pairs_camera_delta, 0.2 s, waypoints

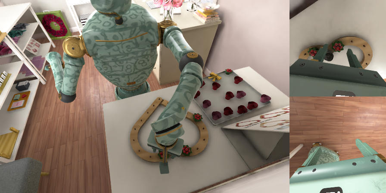R -613 -152 1084, -3 51 86, -51 -75 42, 110. L 74 215 528, 6 63 77, -93 -25 28, 62. Base. Camera 1398, -6 -64 -77

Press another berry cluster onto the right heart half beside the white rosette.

L: position x=+0 y=+0 z=+1 grip=-33 | base forward=+0 left=+0 turn_left=+0.0
